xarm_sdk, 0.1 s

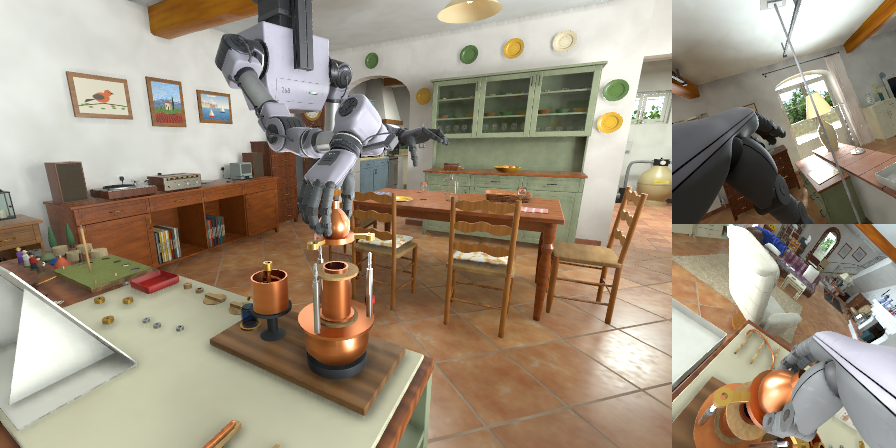R 631 -370 317, 0 -1 -100, 19 -98 1, 52, tips 15 14 125, 23 80 125, 5 81 126, -13 72 122, -34 73 110. L 456 249 426, 66 -26 -71, -75 -13 -65, 96, tips 15 12 123, 26 -105 124, 5 -106 125, -16 -106 122, -40 -102 103. Base. Camera 1056 -781 467, -69 68 -25, 70 71 -1
right.set_servo_cartesian([630.6, -370.3, 317.3, 179.7, 0.2, 11.2])
right.set_gripper_position(457)
right.move_thumb(15.5, 13.7, 124.5)
right.move_index(23.5, 80.0, 125.5)
right.move_middle(5.0, 80.7, 125.5)
right.move_ring(-13.0, 72.3, 121.6)
right.move_little(-33.5, 73.2, 109.5)
left.set_servo_cartesian([456.5, 248.6, 426.1, -137.4, -16.3, -94.6])
left.set_gripper_position(850)
left.move_thumb(15.0, 12.0, 123.1)
left.move_index(25.9, -105.4, 124.4)
left.move_middle(5.0, -106.2, 125.3)
left.move_ring(-16.1, -106.3, 121.7)
left.move_little(-39.7, -102.0, 103.2)
base.move(0.0, 0.0, 0.0)

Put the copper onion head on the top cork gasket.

right.set_servo_cartesian([633.5, -368.9, 300.3, 179.4, -0.1, 11.4])
right.set_gripper_position(325)
right.move_thumb(18.7, 41.8, 118.5)
right.move_index(22.5, 63.1, 122.5)
right.move_middle(5.0, 69.5, 122.6)
right.move_ring(-13.4, 72.1, 121.5)
right.move_little(-33.3, 73.5, 109.5)
left.set_servo_cartesian([456.6, 248.6, 426.2, -137.4, -16.4, -94.7])
